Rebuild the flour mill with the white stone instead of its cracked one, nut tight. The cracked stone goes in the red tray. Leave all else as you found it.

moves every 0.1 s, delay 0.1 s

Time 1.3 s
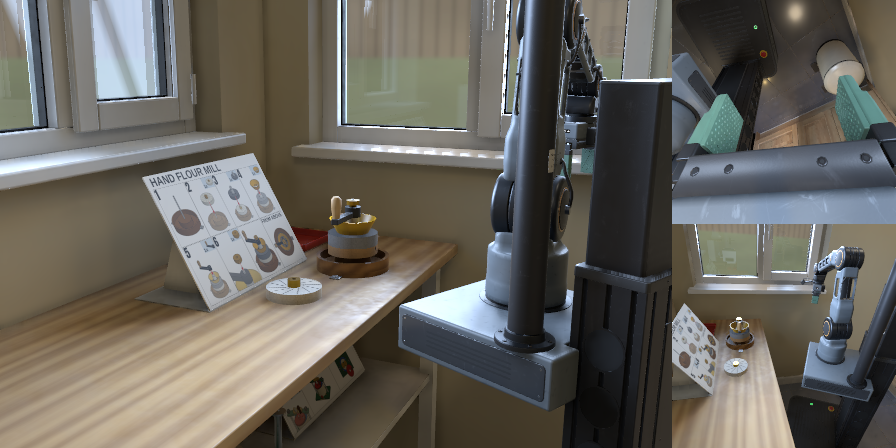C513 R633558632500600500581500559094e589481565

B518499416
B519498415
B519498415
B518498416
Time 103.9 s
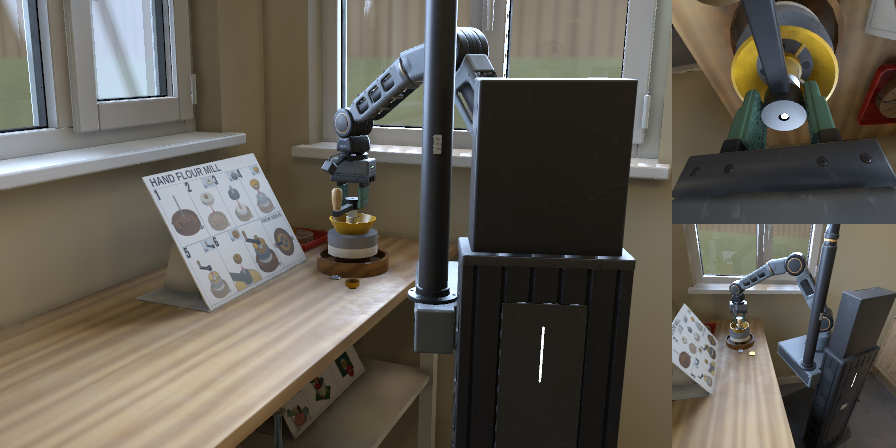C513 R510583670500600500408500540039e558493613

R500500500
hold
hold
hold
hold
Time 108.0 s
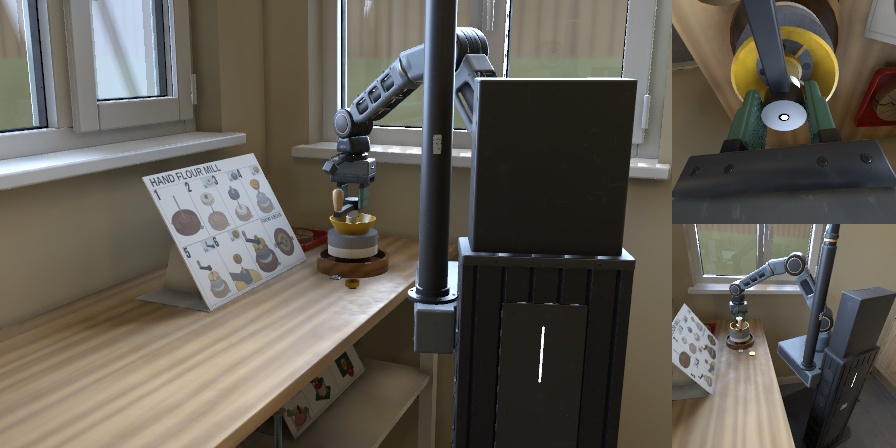C513 R510583670500600500408500540039e558493613

R501500501499502500500
R500500501499494500500
R499501501500490500500
R498500501500491500500
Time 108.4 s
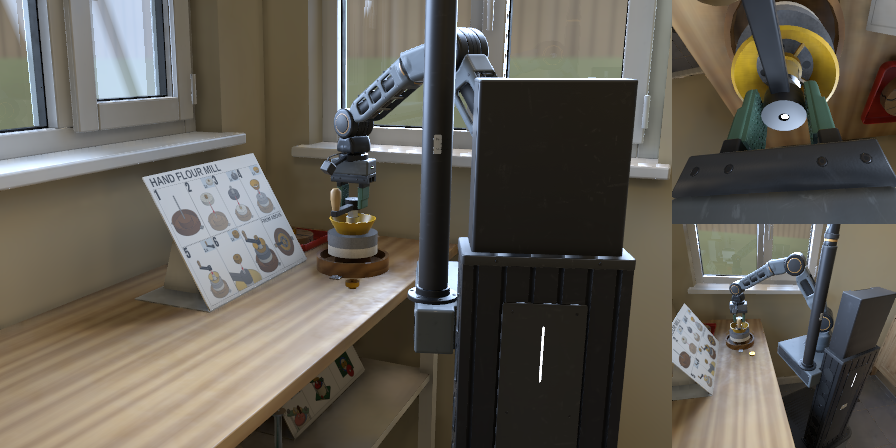C513 R510583671500600500408500540039e558493613

R499500500500501500500
R499499499500510500500
R499500499500507500500
R500501499500499500500
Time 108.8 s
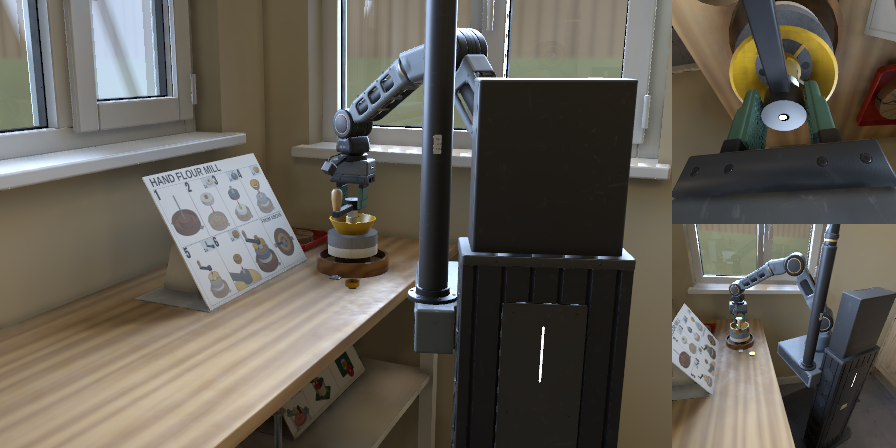C513 R510583671500600500410500543039e558494613

R500501499500496501500
hold
hold
R501505500
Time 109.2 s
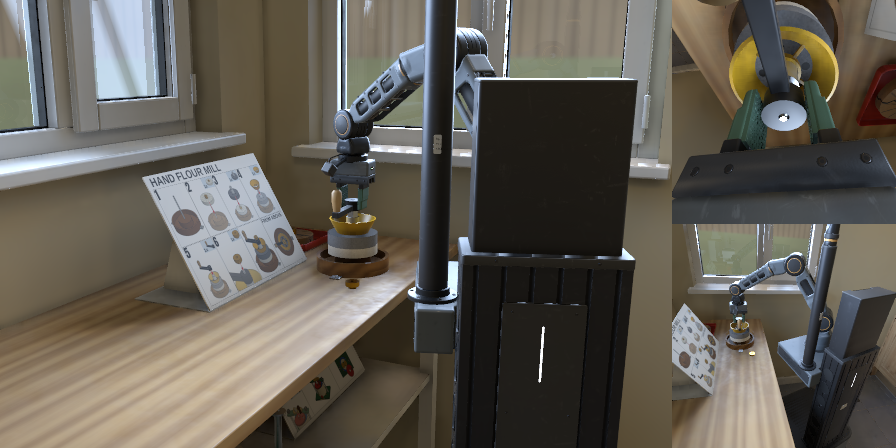C513 R510583671500600500408499540039e558493613

R501510500
R500511500
R500508500
R500504500
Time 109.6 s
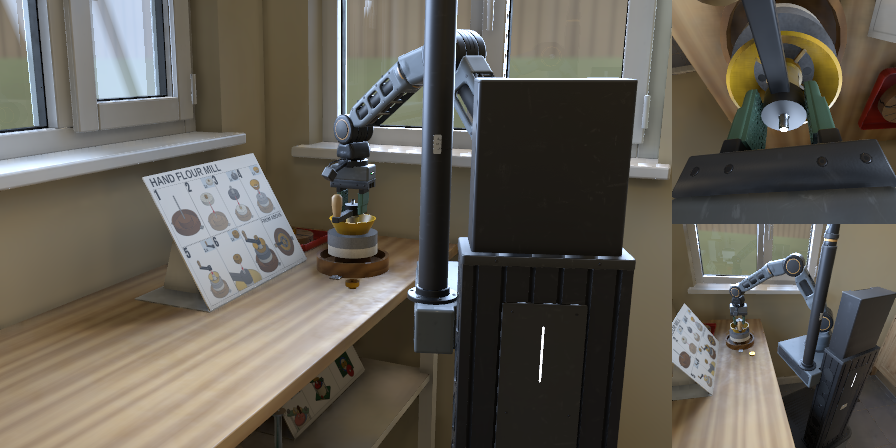C513 R510587671500600500408500540039e557495615

hold
hold
R500501500500500500512
hold
hold
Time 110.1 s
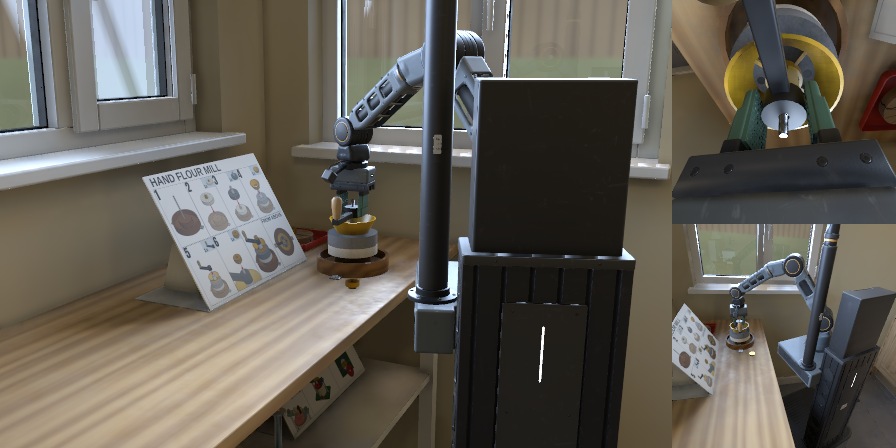C513 R510587671500600500408500540041e557495615

hold
hold
hold
R501494500
R501485500
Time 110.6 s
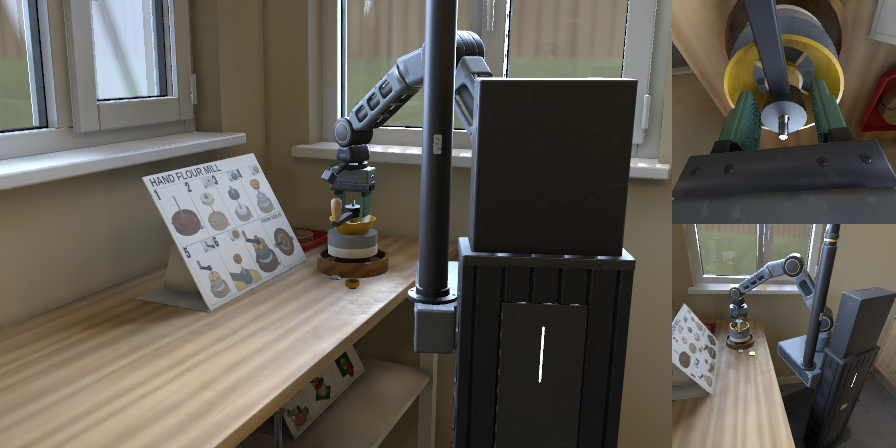C513 R510587671500600500408500540051e557495614

R500473499
R500464497
R500464487
R499471471
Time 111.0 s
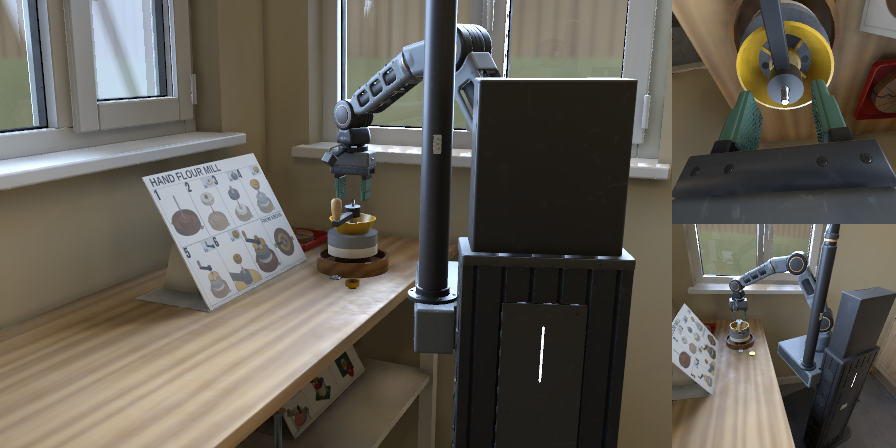C513 R510574669499600500408499540051e561490609

R501483457500501499500
R506494450500502499500
R513505451499504500492
R521513456499507500500
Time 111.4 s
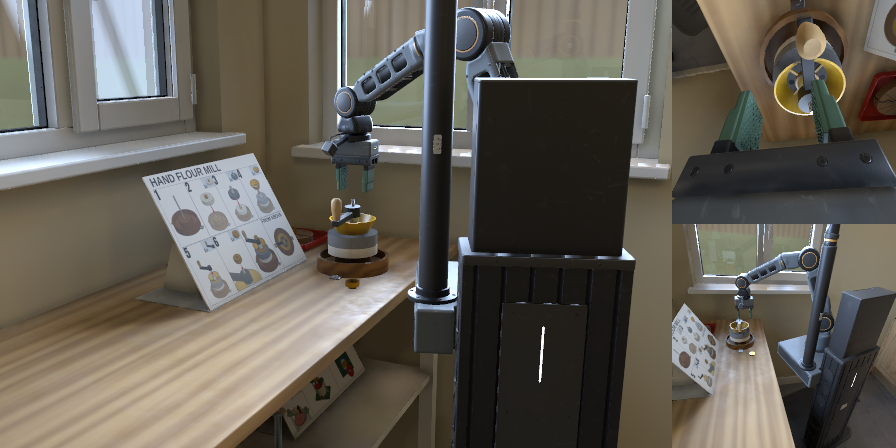C513 R512570649500600501410500543051e568484597

R518524463499507500500
R505536471
R491545479500500500500
R484549482
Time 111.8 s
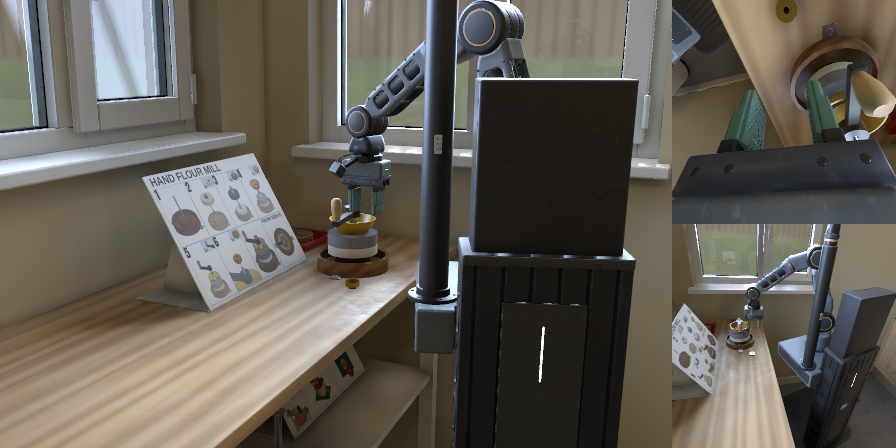C513 R515582637500600500412500548043e571483593

R485548484500499500500
R487546487500498500500
R491541492
R495531496
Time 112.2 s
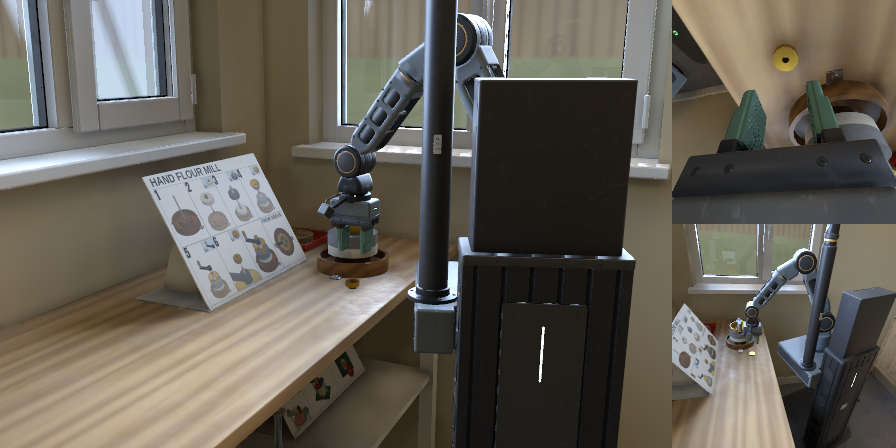C513 R509603631500600500411500546043e555489600

R499519499
hold
R500501500
hold
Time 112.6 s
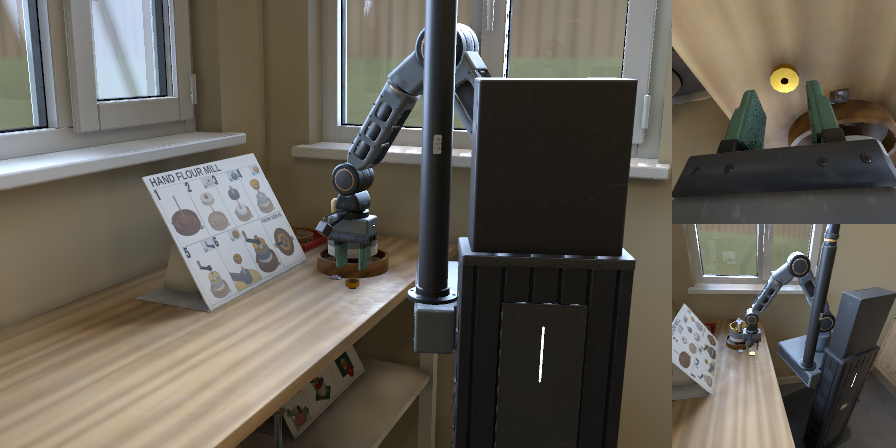C513 R509608631500600500411500546043e552492602

hold
R500508500
R500516500
R499520500
R500519500
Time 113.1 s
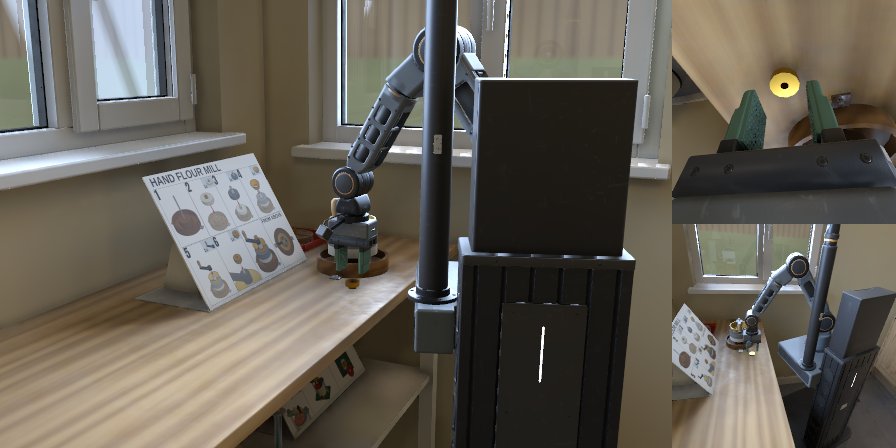C513 R508613631500600500411500546043e549494604

R500517500
R500514500
R500508500
hold
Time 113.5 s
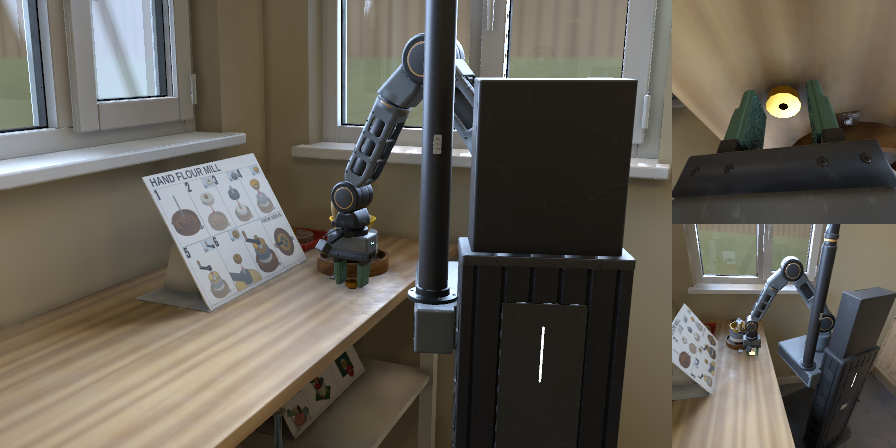C513 R508619631500600500411500546043e545497606

hold
R500500500500500500475
hold
hold
hold
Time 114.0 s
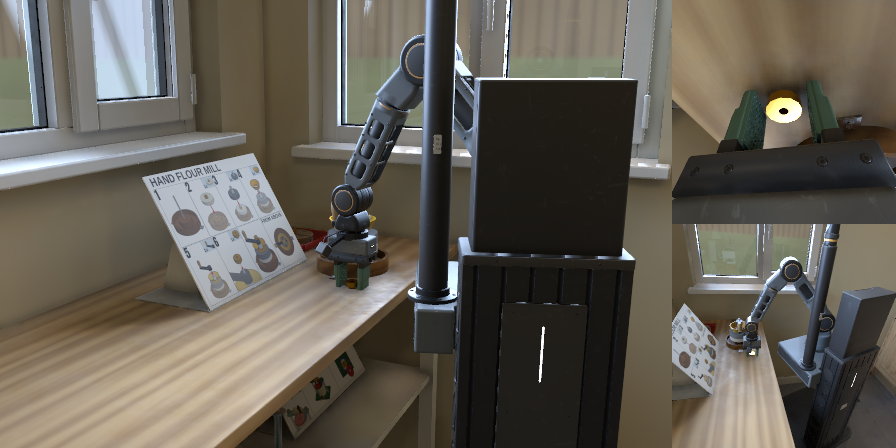C513 R508620631500600500411500546036e545497606

hold
hold
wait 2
R500488500
R501475501
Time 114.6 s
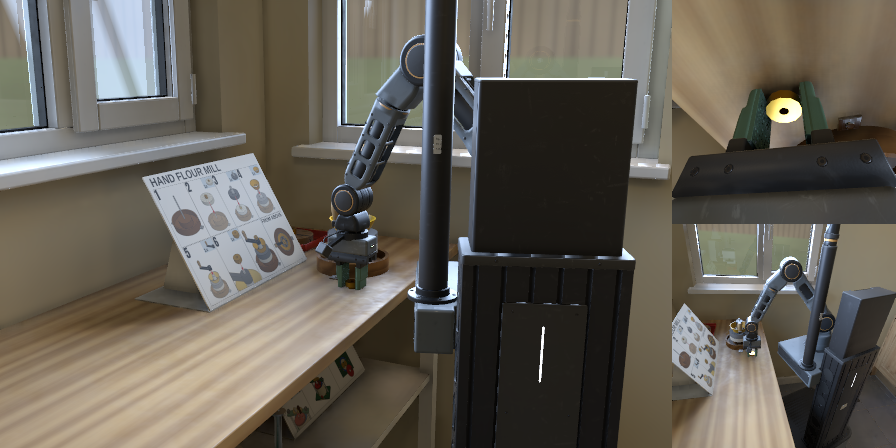C513 R508619631500600500411500546031e546496606

R504463503500497500500
R507456506500492500500
R513451511500485500500
R517451515500478500500
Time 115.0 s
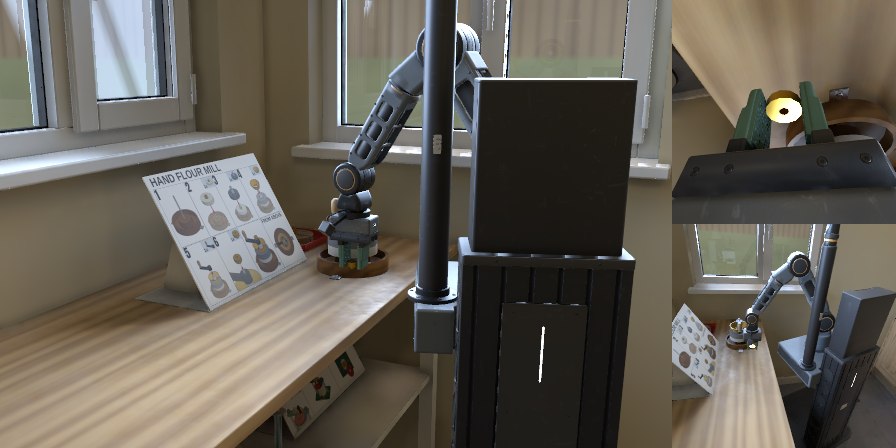C513 R510603633500600501408499539031e558488600

R515451520499471500500
R508451522500466499500
R497452524500463499500
R487455526500463500500
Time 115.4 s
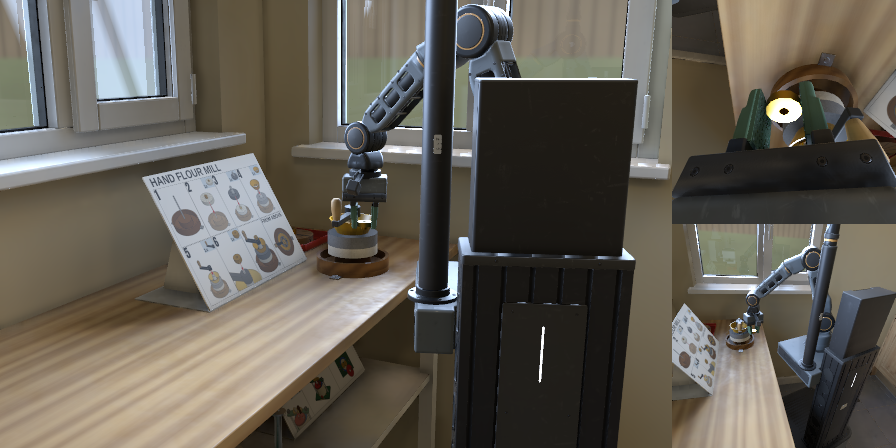C513 R515582641500600500400500497031e569484595

R483463535500469500500
R486472543500476500500
R492484549500486500500
R497495549500494500500
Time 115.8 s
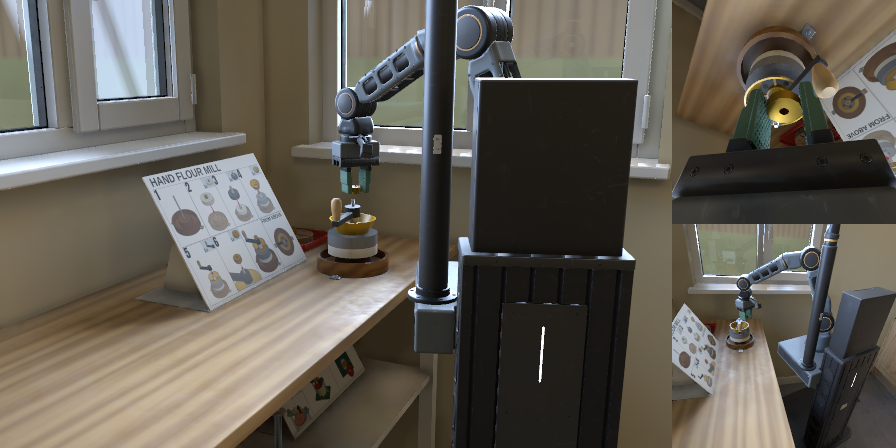C513 R510568656500600500410500457031e565487602

R500507538
R500515525
R500519512
R500518504
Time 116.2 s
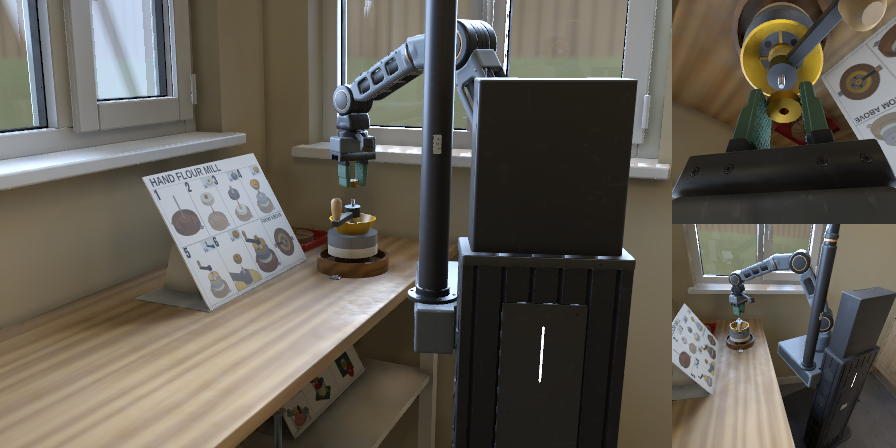C513 R510571670500600499411500454031e560491611

R501512500
hold
hold
hold
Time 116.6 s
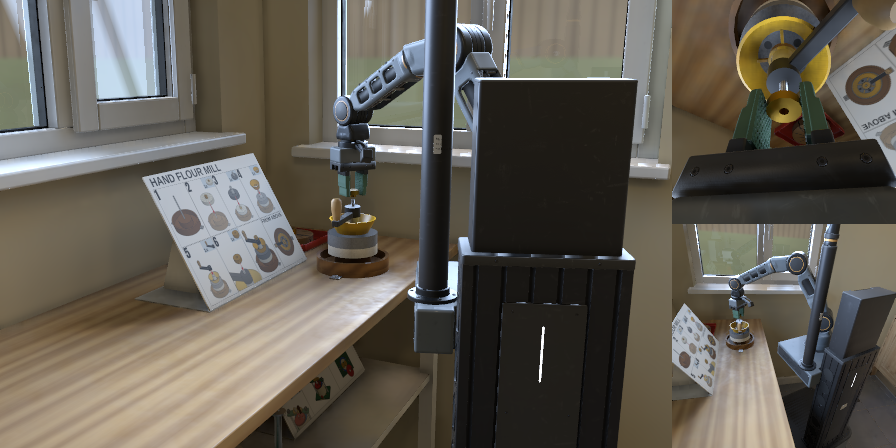C513 R510576671500600500411500454031e560492611

R500501500
R500503500
R500504500
R500505500
R500505500
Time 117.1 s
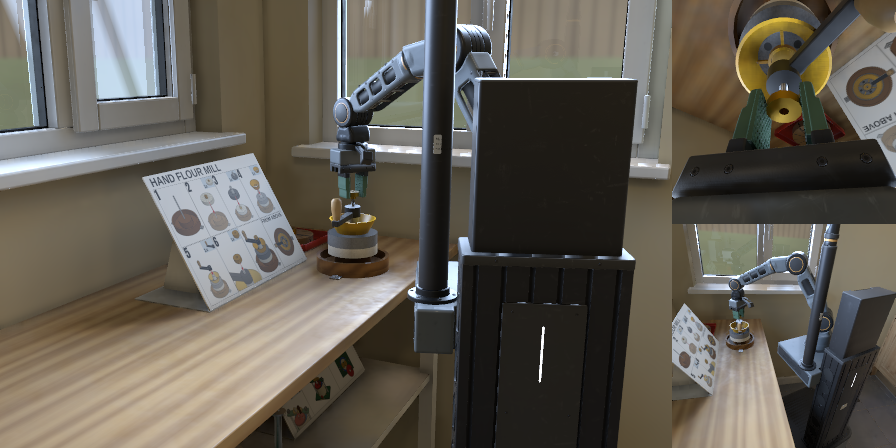C513 R510577671500600500411500454031e559492612

R500505500
R500504500
R500505500
R500505500
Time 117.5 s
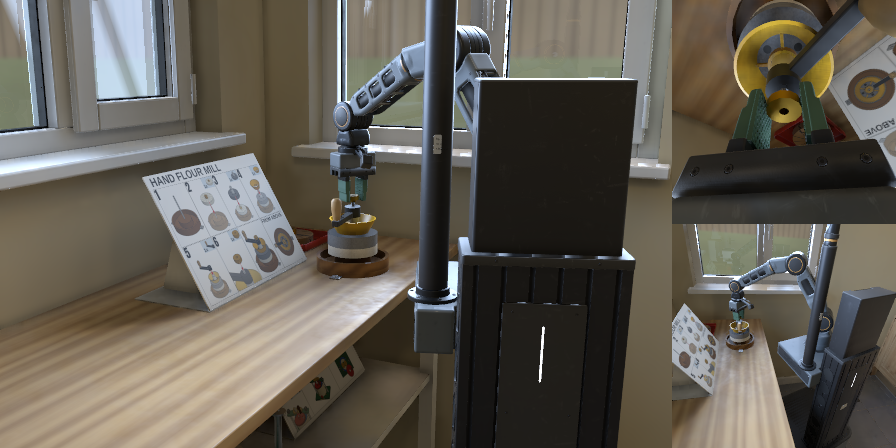C513 R510579671500600500411500454031e559493612

R500505500
R500503500
R500500500
hold
hold
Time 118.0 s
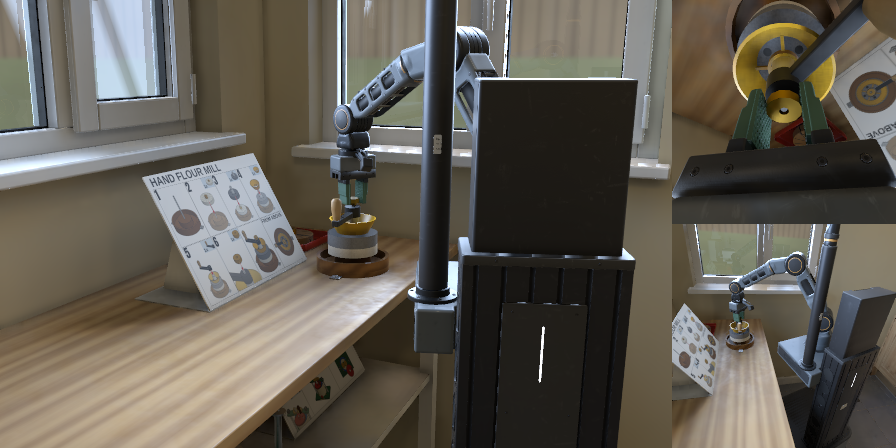C513 R510580671500600500411500454031e559493613

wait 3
R499500500500523500500
R499500500500546500500
R499500500501556500500
R499500501501557500500
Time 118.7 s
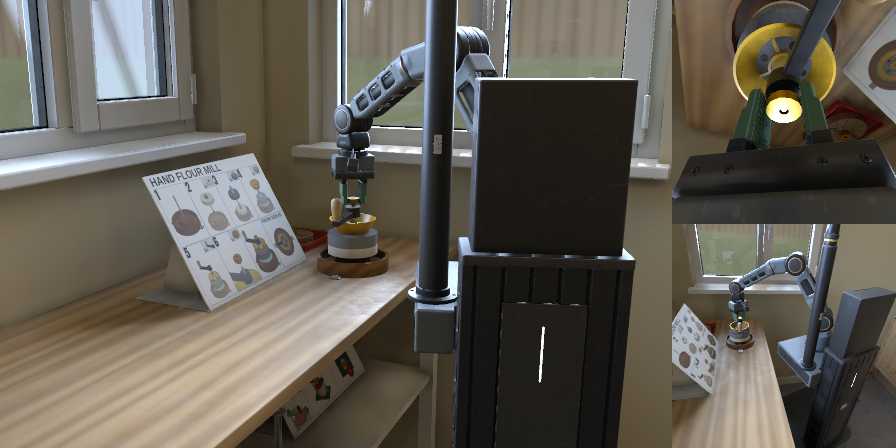C513 R510580671500600500400500504031e559493613

R499500501500558500500
R499500501500558500500
R499500501500558500500
R500500501500557500500
